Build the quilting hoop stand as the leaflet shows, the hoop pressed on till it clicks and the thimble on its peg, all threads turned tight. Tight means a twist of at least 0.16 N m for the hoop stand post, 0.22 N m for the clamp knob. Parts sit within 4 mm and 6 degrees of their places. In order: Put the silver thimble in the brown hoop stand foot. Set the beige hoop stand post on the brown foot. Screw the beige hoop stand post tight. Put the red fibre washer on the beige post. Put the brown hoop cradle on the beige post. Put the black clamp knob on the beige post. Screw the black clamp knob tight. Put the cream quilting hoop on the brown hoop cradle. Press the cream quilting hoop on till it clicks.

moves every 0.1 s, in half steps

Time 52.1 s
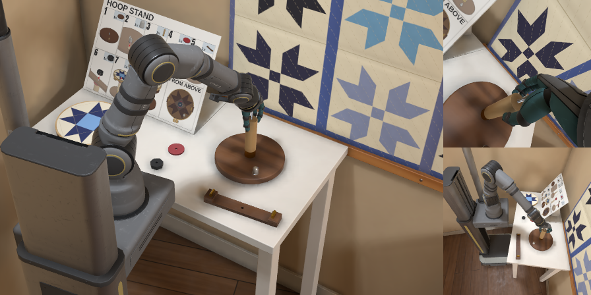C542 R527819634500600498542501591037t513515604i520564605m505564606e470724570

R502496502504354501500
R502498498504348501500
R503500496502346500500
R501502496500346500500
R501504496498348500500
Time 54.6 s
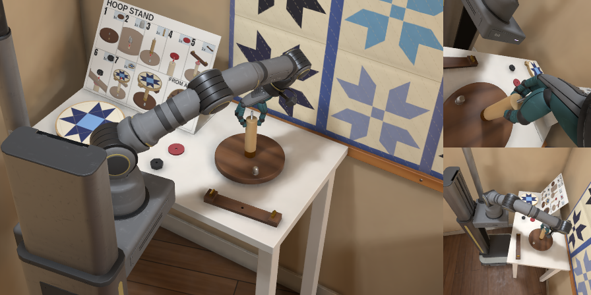C542 R527819634500600501401500511025t513520604i520558605m506558605e499754583

R500498500500640500500t502519495i498490498m499490497
R500498500500648500500t502520494i498490497
R502498500502652500500t502521494
R502498500502654500500
R502498500502654500500
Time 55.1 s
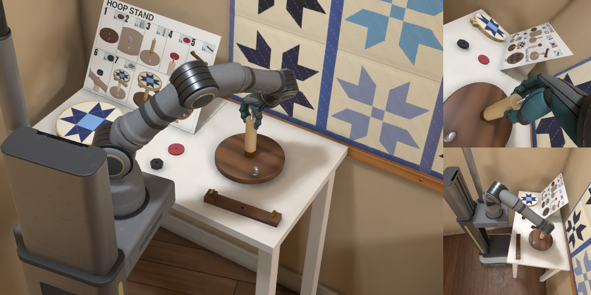C542 R527819634501600500451500587025t512519605i520557605m505556605e490738568

R502500500500654500500
R502500500500652500500
R502500498500648500500
R502500498500628500500
R502500498500602500500
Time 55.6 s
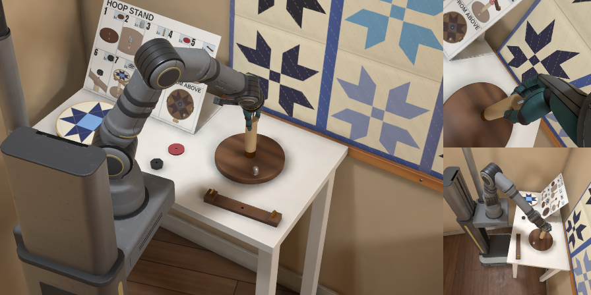C542 R527819634500600499541501591025t512520604i520557605m505557605e472725569

R502500498500582498500
R500500500500568498500
R500500500500564498500
R500500500500560500500
R500500500500556500500e451498555
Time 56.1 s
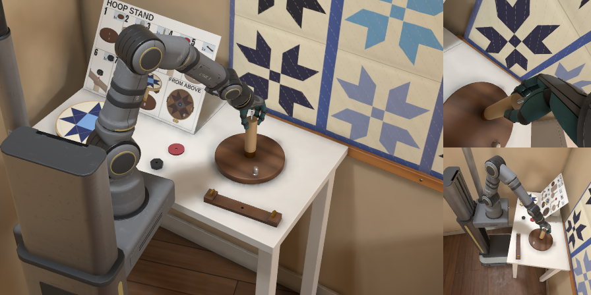C542 R527819634500600499576500565025t513520604i520558605m505557605e461722577

R502500500500554500500
R502500500500554498500e453506553
R502500500498554498500
R502500500498568500500e449516565
R502500500498592500500
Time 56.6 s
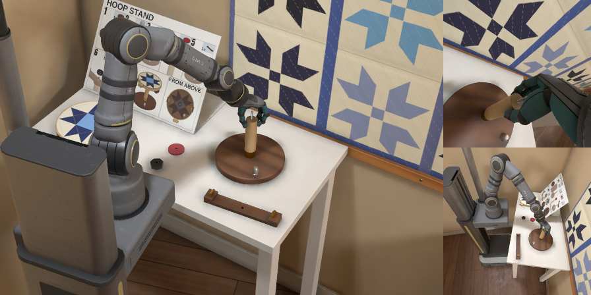C542 R527819634499600500594501533025t512520604i520558605m505557605e453723587

R502500500498618500500
R502498500496638497500
R502498500496648497500e467572614
R502498500496652497500
R500500500496654497500
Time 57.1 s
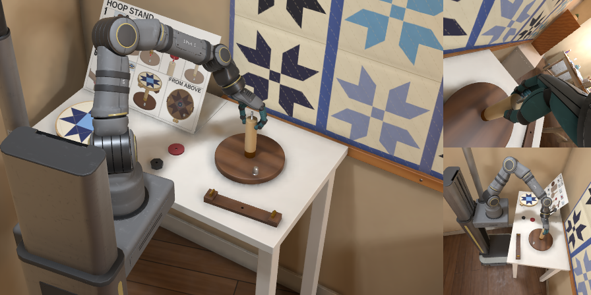C542 R527819634499600501586501449025t512519605i520557605m505556605e445733606

R500500500496654499500
R498500500496654501500
R498500500498652502500
R498500500498652502500
R498500500500652502500
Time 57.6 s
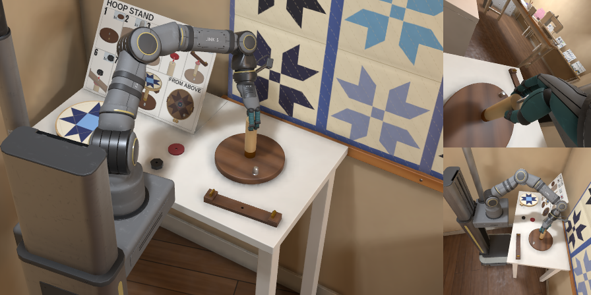C542 R527819634501600501505501400025t511520605i520557605m505557605e456750620

R498500500499632504500
R500500500499592504500
hold
R500500500
hold
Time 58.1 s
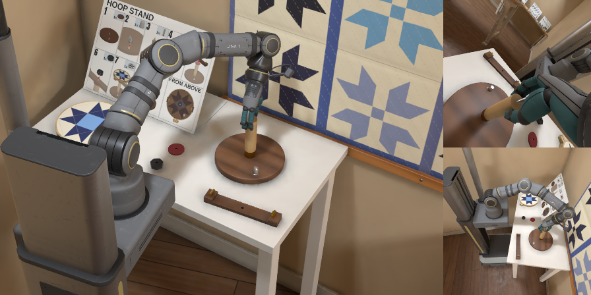C542 R527819634500600500457500410025t511520604i520557605m505557605e469758620

Rt505521494
hold
R500500500500498502500t502512497i499495499m500495498
R500500500500492502500t499501500i500499500m500499500
R500500500500476500500t499499500i500501500m500501500
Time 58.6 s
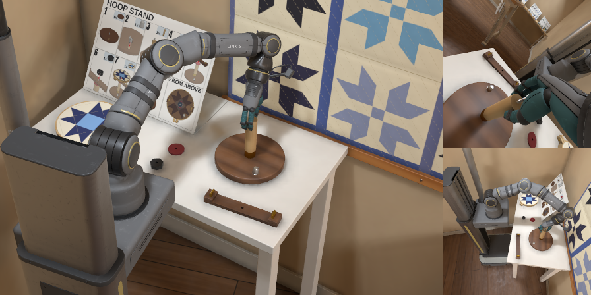C542 R527819634499600500458500409027t512518605i520558605m504557606e469758620

R500500500500450500500t499499500i500501500m500502500
R502500500500420500500t499498500i500502500m500502500
R502498500500390500500t499498500i500502500m500503500
R502498498498368500500t500495500i500506500m500505500
R500496498498354500500t501497500i500505500
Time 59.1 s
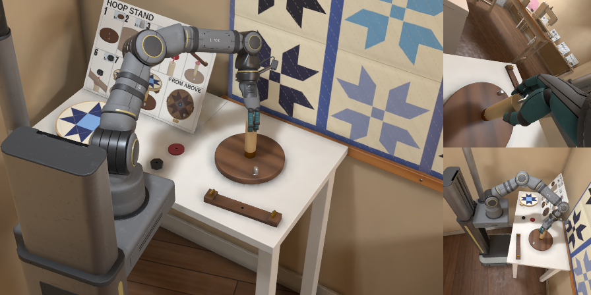C542 R527819634499600500514500401035t511515605i520563605m505562606e459752620

R500498498498348498500i500502500m501503500
R500498500498346500500t501500500
R500500500498346500500
R498500502498346500500
R498502502500346500500
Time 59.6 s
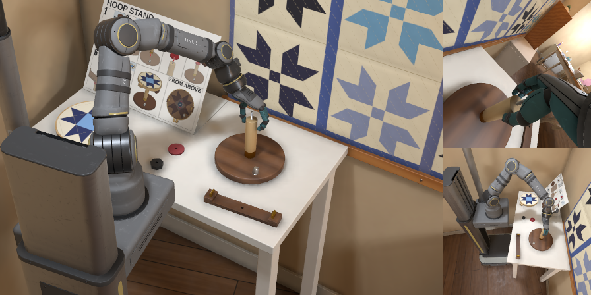C542 R527818633500600499590500456038t512514605i520564605m505564606e445735609

R498502502502346500500
R498502502502360500500
R498500502502386498500
R500496502502414498500
R500496502502434498500
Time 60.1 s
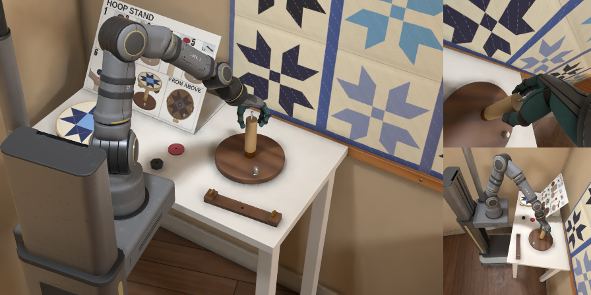C542 R527819634500600499594500533037t512514605i520564605m505564606e451724591

R502496500502444500500
R502496500502448500500
R502496500500448500500
R502496500500448498500e545498444
R502496500500448498500
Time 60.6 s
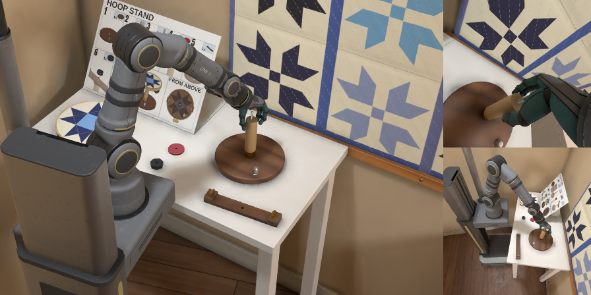C542 R527819634500600499578500562037t512514605i520564605m505564606e460722579

R502496500502448498500
R502498502502448500500e544508452
R502496502502448500500
R501498504502430500500
R501498504502402500500
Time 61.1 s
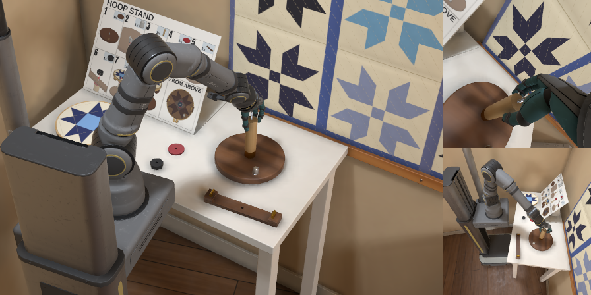C542 R527819634500600499551501586037t512514605i520564605m505564606e468723571

R502496502502374500500
R502496502502358500500
R502496500502350500500
R502500498502348500500
R501502496500346500500
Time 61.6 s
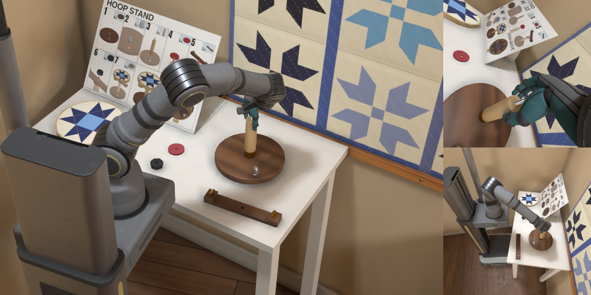C542 R527818635501600501464499593037t512514605i520564605m505564606e485734564

R501504494500346500500
R501504496498348500500
R501504496498348500500
R501504496498376500500
R500504498498418502500
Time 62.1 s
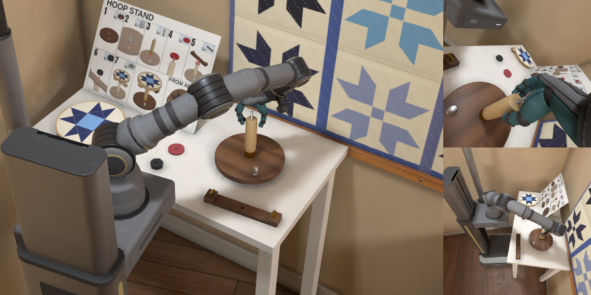C542 R527818634500600502404499527037t512514605i520564605m505564606e499751574

R500502498496458499500
hold
hold
hold
Rt500501500m500499500
R498500502t500506500i500495500m500494500
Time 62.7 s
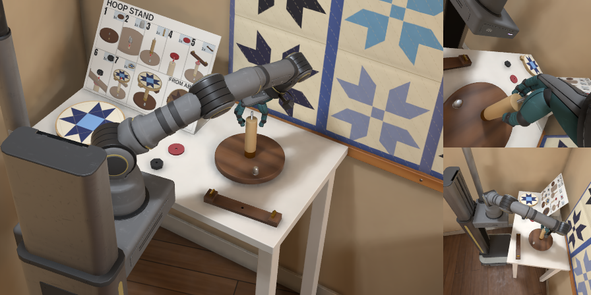C542 R527819634500600501401500516037t512514605i520564605m505564606e500754579

hold
Rt500506500i500495500m500494500
Rt500502500i500495500m500494500
R498500500500502500500i500499500m500498499
R498500500500504500500t501513497i499495499m500494498
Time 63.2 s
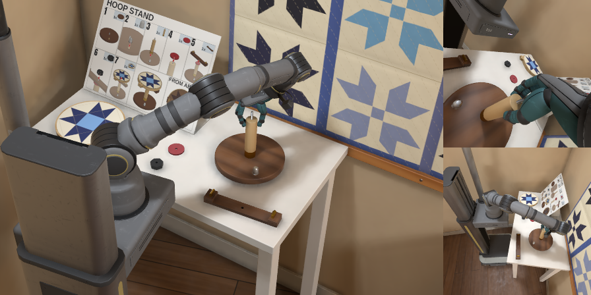C542 R526819634500600501401500516028t512518605i520558606m505558606e500754579

R500500500500508500500t502525492i498490497m499490495
R500500500500516500500t504531488i498486496m499486494
R500500502500538500500
R498498502500564500500t504530488i498485495m500485494
R498498502500594500500
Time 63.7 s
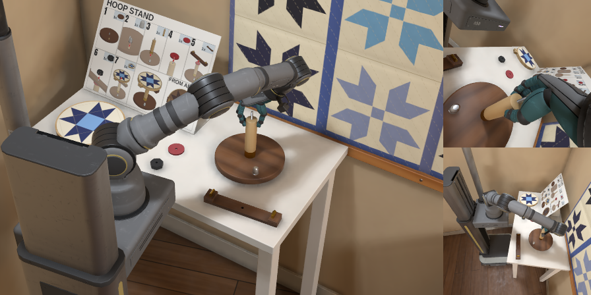C542 R527819634500600500407500536024t512520604i520557605m505557605e499752576

R498498502502618500500
R500498502502632500500
R500498500502640502500
R500498500500642502500
R500498500500644502500
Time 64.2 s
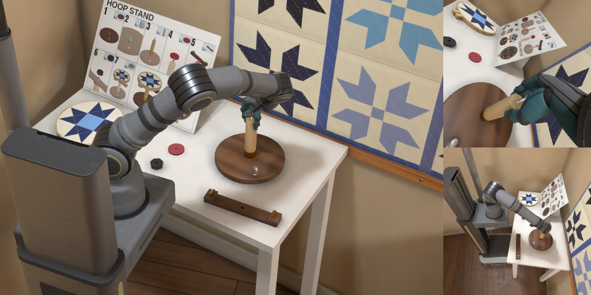C542 R527819634500600500464500593024t512520604i520557605m506556605e489737564

R500500500500644500500
R500500500500642500500
R500500500500630500500
R500500500500618500500
R500500500500604498500
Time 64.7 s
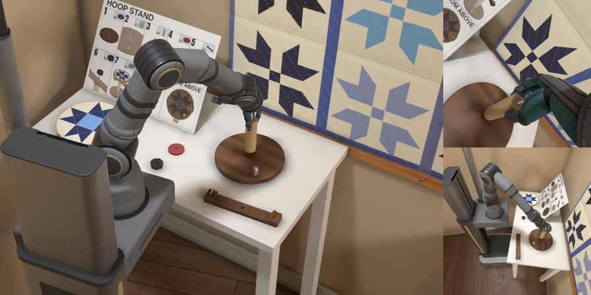C542 R527819634500600499547501589024t511520604i520557605m506557605e472725568

R500500500500588498500
R500500500500572498500
R500500502502560498500e447492554
R500500502500552500500
R500500502500550500500
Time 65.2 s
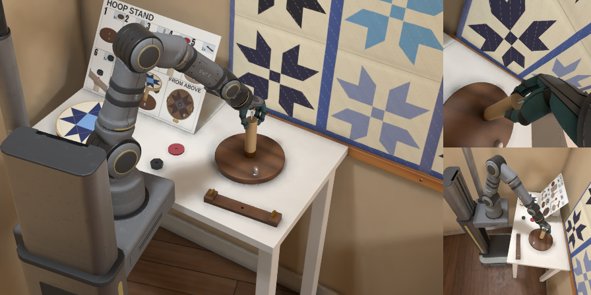C542 R527819634500600500581500559024t511521604i520557605m506557605e460722579

R500500502498556500500e447506562
R500500502498566500500
R500500500498578498500t506529489e444516572
R500498500498590498500
R502498500496608497500
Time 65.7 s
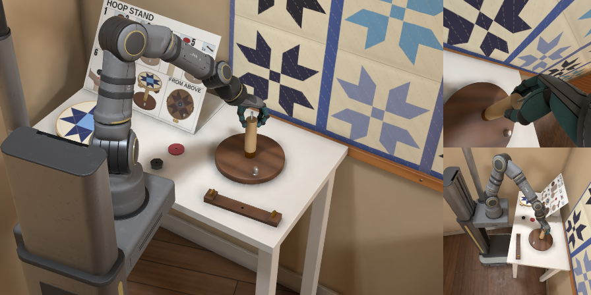C542 R527819634499600501598501518024t513521604i520558605m506557605e451724590

R500498500496614497500
R500498502496602497500
R500498502496582497500
R500500502498566498500
R500500502498556500500
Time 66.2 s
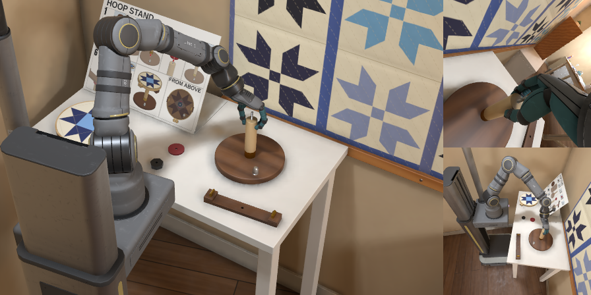C542 R527819634500600500592500460024t512521604i520558605m506557605e446731604

R500500502500554500500
R500500500500550500500
R500500500500540500500
R498500500500530500500
R498500500500522500500
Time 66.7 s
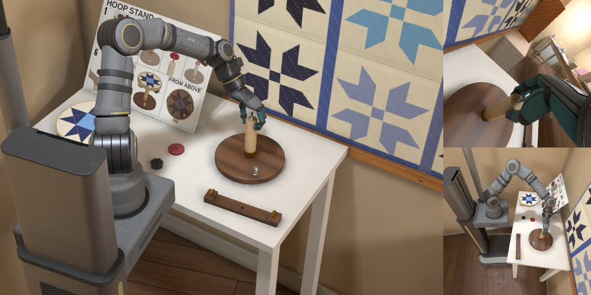C542 R527819634500600500578500437024t510521604i521557605m506558605e446735610

R498500500500520500500
R500500500500518500500
R498500498500518502500t509529489
R500500500500496500500
hold
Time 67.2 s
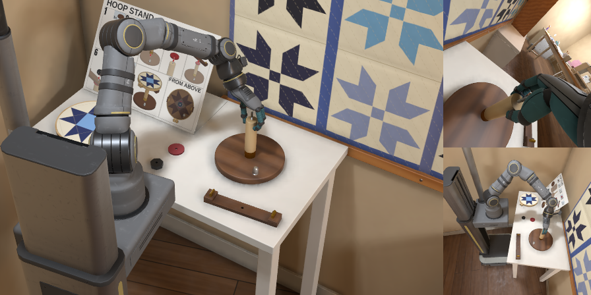C542 R527819634500600499573499431024t509521604i521557605m506558605e447737611

Rt511529489
hold
hold
R502500500500504500500
R502500500500508500500
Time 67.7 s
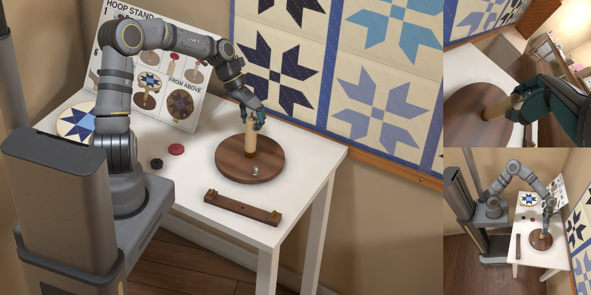C542 R526819634500600500575499434024t511521604i521557605m506558605e447736611

R504500499500514500500
R504500499500516500500
R504500499500516500500
R502500498500516500500t511530488m498484493
R502500498500514500500
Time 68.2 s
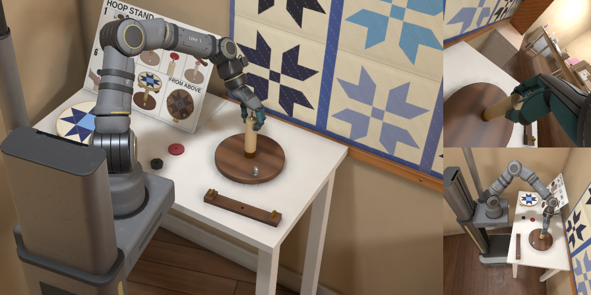C542 R527819634500600499569499428024t510521604i521557605m505557605e448738612

hold
R504500501500508500500
R504498501500506500500
R504498501500508500500t512530488i497485495m501486494
hold
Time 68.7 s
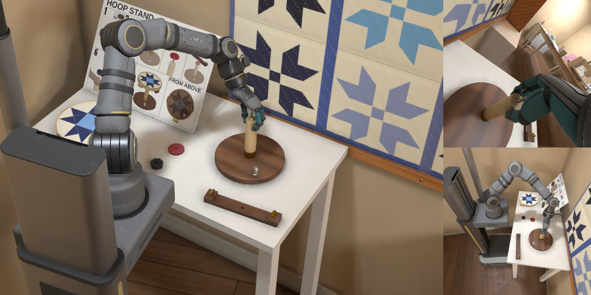C542 R527819634500600499566499424023t511521604i521557605m505556605e448739613

R504500501500508500500
R504500501
R504500501500506500500
R504500501500506500500
R504500501500506500500
